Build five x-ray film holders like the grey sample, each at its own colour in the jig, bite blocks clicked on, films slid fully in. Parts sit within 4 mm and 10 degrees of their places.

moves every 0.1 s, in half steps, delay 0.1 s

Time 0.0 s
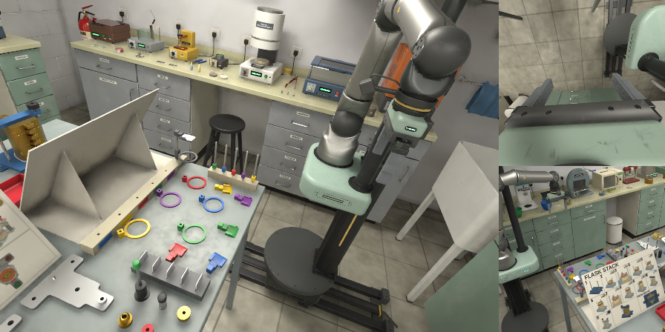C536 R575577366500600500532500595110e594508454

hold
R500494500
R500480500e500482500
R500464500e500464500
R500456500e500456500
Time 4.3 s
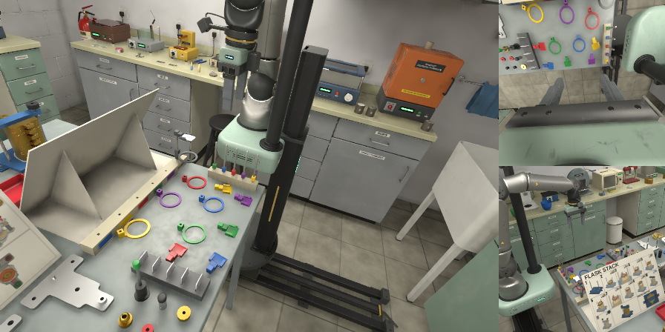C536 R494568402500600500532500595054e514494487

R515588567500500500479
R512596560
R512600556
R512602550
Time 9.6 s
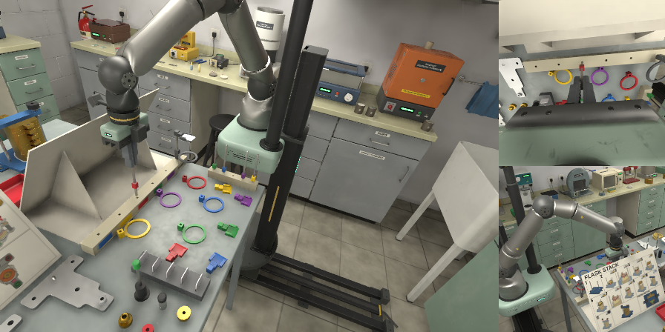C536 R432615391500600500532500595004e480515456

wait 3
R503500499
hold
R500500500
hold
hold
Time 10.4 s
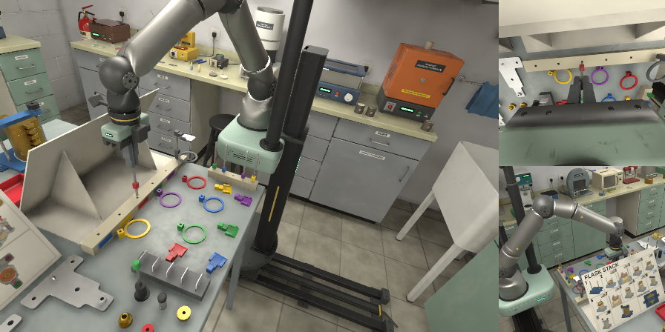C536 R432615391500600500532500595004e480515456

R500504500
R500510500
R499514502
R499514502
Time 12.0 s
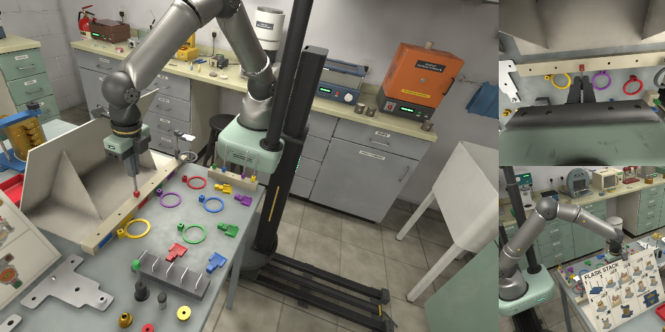C536 R432623391500600500532500595004e478517454

hold
R500500500500500500514
hold
hold
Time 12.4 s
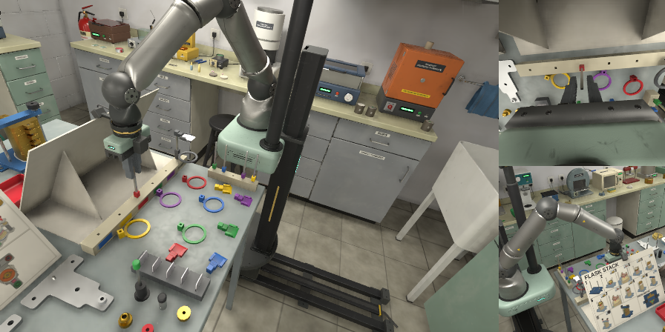C536 R432623391500600500532500595018e478517454

hold
hold
hold
R516500497
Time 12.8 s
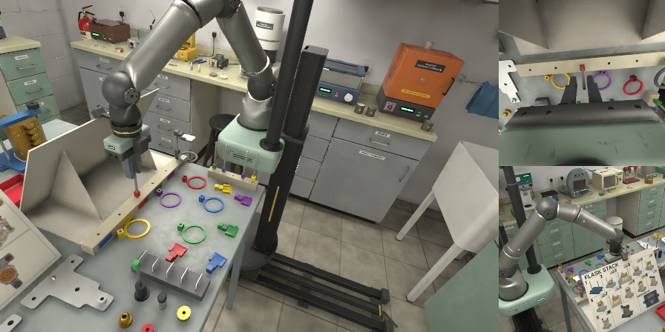C536 R432623391500600500532500595018e478517454

R537498490
R570490484
R597480484
R612466497
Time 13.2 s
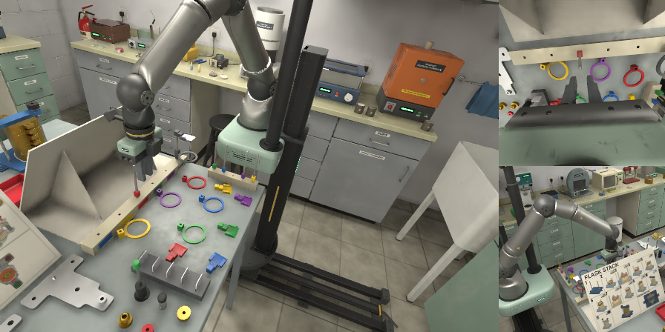C536 R443622389500600500532500595018e482515454

R613454512
R608442530
R601436546
R592438562
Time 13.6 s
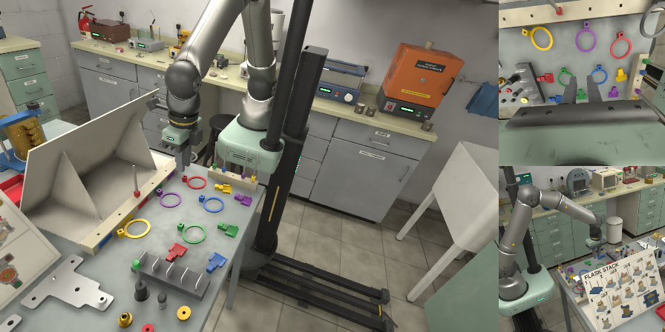C536 R468611392499600499532501595018e496505462

R586444573
R585458583
R585478590
R586508586
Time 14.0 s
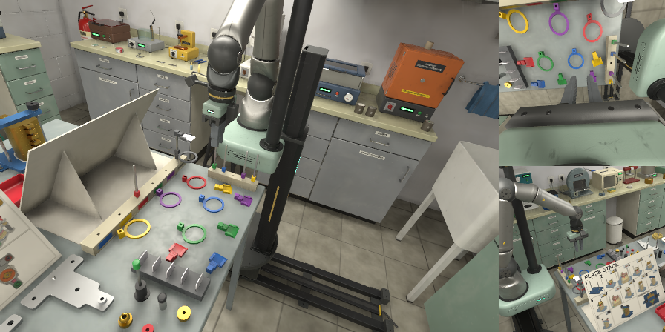C536 R488600409499600499532501595018e510495481

R585536577
R570550558
R553552540
R535540522
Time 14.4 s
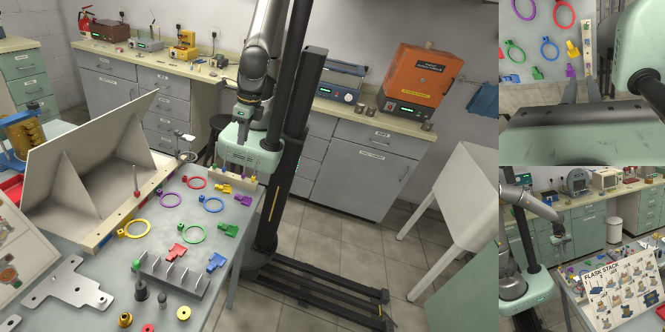C536 R505608424499600499532501595018e517493494

R522526511
R509512505
hold
R500500500
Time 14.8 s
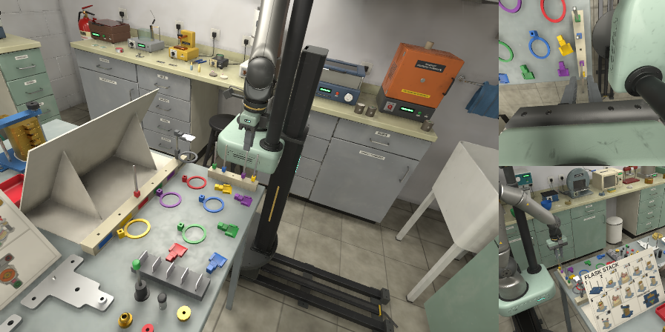C536 R509613427500600500532500595018e517493493

hold
R500502500
R501510498501500503500
R503520497
R503528497501500503500
R502534501
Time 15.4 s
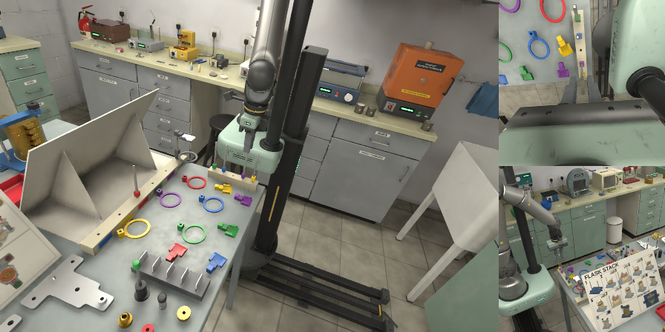C536 R509615426499600500532500595018e516493490

R502532501
R502526501
R500516500
R498508499
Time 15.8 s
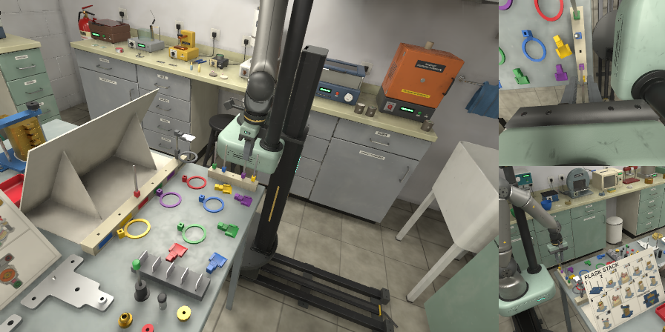C536 R509622426498600501532500595018e514494484

hold
R500500500
R500500500500500500482
hold
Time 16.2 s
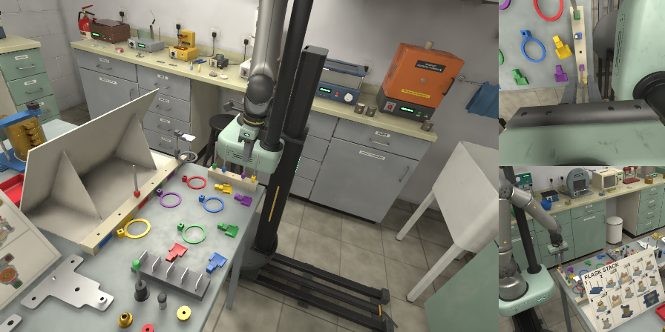C536 R509623426498600501532500595018e514494483

hold
hold
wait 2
R500484500
R500464500
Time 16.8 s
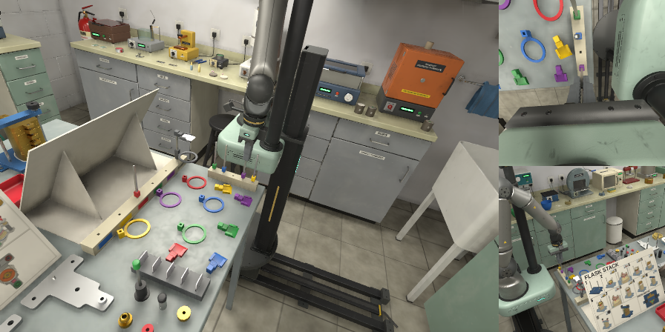C536 R509623426498600501532500595004e514494483

R498446499
R488434498
R458434495
R425444491
